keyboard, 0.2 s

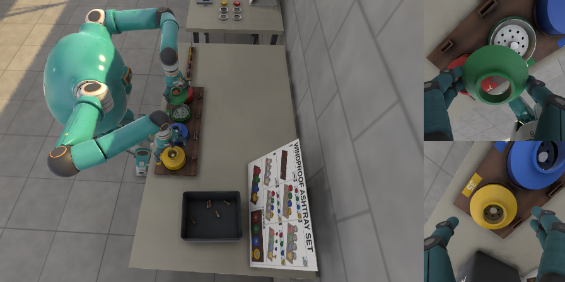R -185 880 428, 1 100 1, 76 -1 65, 118, tips 0 -68 145, 12 67 146, -12 67 146. L -182 877 736, 0 100 1, -68 0 -73, 95, tips 0 58 146, 12 -54 147, -12 -54 147. Base. Camera 992, -1 88 47, 100 1 0

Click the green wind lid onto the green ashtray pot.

L> a12 f10 s26 x15
